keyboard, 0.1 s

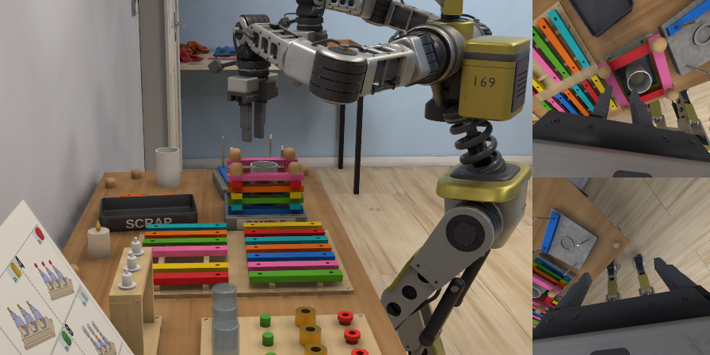R 109 266 1834, 0 100 0, 50 0 87, 110. L -24 324 1439, 0 100 0, 58 0 82, 32. Base. Camera 509, 0 28 96, 100 -1 0

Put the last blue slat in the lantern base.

L> d7 f2 s22 q3
